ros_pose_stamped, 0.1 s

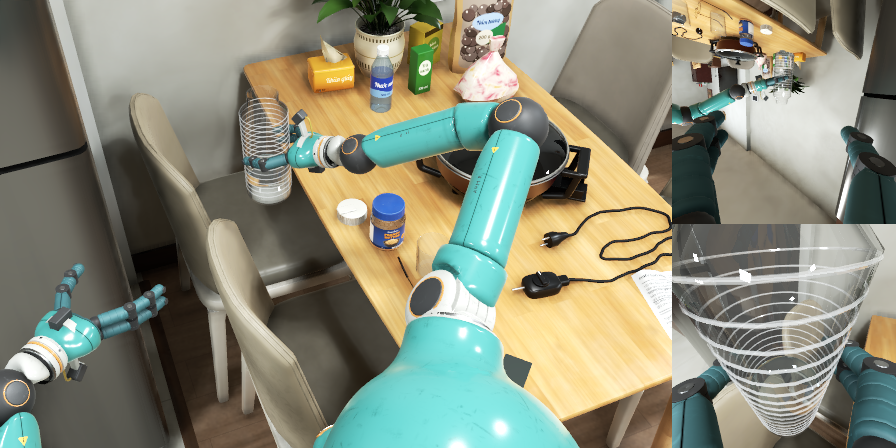R 542 -573 1041, 92 -18 -34, -19 -98 0, 83, tips 0 -52 145, 12 48 147, -12 49 147. L 542 -93 1121, 1 -99 -11, 100 1 -1, 126, tips 0 73 146, 12 -73 147, -12 -72 147. Camera -60 474 1955, 29 -67 -68, -92 -39 0
right_pose: {position: {x: 0.5418, y: -0.5735, z: 1.0406}, orientation: {x: 0.814, y: -0.077, z: 0.572, w: 0.057}}
right_gripper: {position: 0.0833}
right_thumb: {thumb_x: 0.0000, thumb_y: -0.0518, thumb_z: 0.1454}
right_index: {index_x: 0.0115, index_y: 0.0477, index_z: 0.1465}
right_middle: {middle_x: -0.0115, middle_y: 0.0495, middle_z: 0.1465}
left_pose: {position: {x: 0.5416, y: -0.0929, z: 1.1214}, orientation: {x: 0.521, y: 0.531, z: -0.473, w: 0.472}}
left_gripper: {position: 0.1261}
left_thumb: {thumb_x: 0.0000, thumb_y: 0.0731, thumb_z: 0.1455}
left_index: {index_x: 0.0115, index_y: -0.0725, index_z: 0.1467}
left_middle: {middle_x: -0.0115, middle_y: -0.0716, middle_z: 0.1467}

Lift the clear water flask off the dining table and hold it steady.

right_pose: {position: {x: 0.5653, y: -0.5156, z: 1.0496}, orientation: {x: 0.818, y: -0.006, z: 0.575, w: 0.007}}
right_gripper: {position: 0.0687}
right_thumb: {thumb_x: 0.0000, thumb_y: -0.0224, thumb_z: 0.1425}
right_index: {index_x: 0.0115, index_y: 0.0241, index_z: 0.1444}
right_middle: {middle_x: -0.0115, middle_y: 0.0258, middle_z: 0.1445}
left_pose: {position: {x: 0.5414, y: -0.0925, z: 1.1214}, orientation: {x: 0.521, y: 0.531, z: -0.473, w: 0.472}}
left_thumb: {thumb_x: 0.0000, thumb_y: 0.0724, thumb_z: 0.1454}
left_index: {index_x: 0.0115, index_y: -0.0724, index_z: 0.1468}
left_middle: {middle_x: -0.0115, middle_y: -0.0725, middle_z: 0.1469}
